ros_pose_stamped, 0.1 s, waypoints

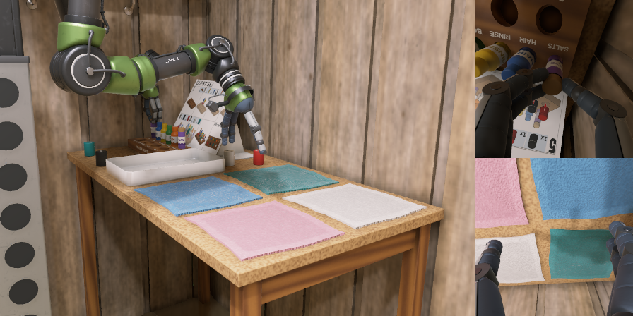R 399 -280 948, 17 0 -98, 0 100 0, 126, tips 0 -75 146, 12 74 147, -12 74 147. L 498 482 910, 9 -6 -99, -7 100 -7, 14, tips 0 16 145, 12 -15 147, -12 -15 146. Base. Camera -261 -1185 1167, 56 80 -22, 82 -58 1
right_pose: {position: {x: 0.3990, y: -0.2800, z: 0.9481}, orientation: {x: -0.001, y: 0.996, z: 0.000, w: 0.087}}
right_gripper: {position: 0.1261}
right_thumb: {thumb_x: 0.0000, thumb_y: -0.0749, thumb_z: 0.1456}
right_index: {index_x: 0.0115, index_y: 0.0736, index_z: 0.1467}
right_middle: {middle_x: -0.0115, middle_y: 0.0737, middle_z: 0.1467}
left_pose: {position: {x: 0.4984, y: 0.4817, z: 0.9097}, orientation: {x: -0.036, y: 0.998, z: -0.034, w: 0.044}}
left_gripper: {position: 0.0144}
left_thumb: {thumb_x: 0.0000, thumb_y: 0.0164, thumb_z: 0.1453}
left_index: {index_x: 0.0115, index_y: -0.0148, index_z: 0.1467}
left_middle: {middle_x: -0.0115, middle_y: -0.0154, middle_z: 0.1462}
base: {forward: 0.0000, left: 0.0000, turn_left: 0.000}

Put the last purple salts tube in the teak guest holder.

right_pose: {position: {x: 0.3991, y: -0.2804, z: 0.9480}, orientation: {x: -0.001, y: 0.996, z: -0.001, w: 0.087}}
left_pose: {position: {x: 0.4986, y: 0.4814, z: 0.9064}, orientation: {x: -0.039, y: 0.998, z: -0.034, w: 0.045}}
left_gripper: {position: 0.0009}
left_thumb: {thumb_x: 0.0000, thumb_y: 0.0055, thumb_z: 0.1417}
left_index: {index_x: 0.0115, index_y: -0.0037, index_z: 0.1427}
left_middle: {middle_x: -0.0115, middle_y: -0.0068, middle_z: 0.1430}
base: {forward: -0.0004, left: -0.0004, turn_left: 0.000}
